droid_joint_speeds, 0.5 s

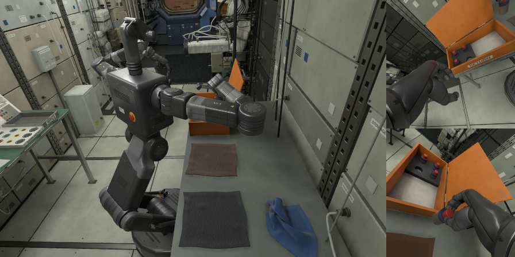R joints 84 75 -79 144 -119 66 -133, 352 -205 208, 9 -1 -100, 90 44 7, 16, tips 15 29 124, 24 60 124, 6 60 125, -11 43 56, -22 42 51. L joints 62 85 -35 130 98 -75 11, 342 288 294, 0 1 -100, -82 58 1, 41, tips 15 -19 124, 24 -75 125, 6 -75 125, -10 -40 66, -22 -39 59. Torso joints 320. Base. Camera -482 -910 797, 55 63 -55, 72 -69 -7

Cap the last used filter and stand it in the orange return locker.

[0.01, -0.75, -0.02, -0.22, -0.21, 0.34, 0.35, 0.99, 0.000, 0.000, 0.000, 0.000, 0.000, 0.000, 0.000, 0.000, 0.000, 0.000, 0.000, 0.000, 0.000, 0.000, 0.000, 0.00, 0.00, 0.00, 0.00, 0.00, 0.00, 0.00, 0.57, 0.000, 0.000, 0.000, 0.000, 0.000, 0.000, 0.000, 0.000, 0.000, 0.000, 0.000, 0.000, 0.000, 0.000, 0.000, 0.000, 0.000, 0.000, 0.000]
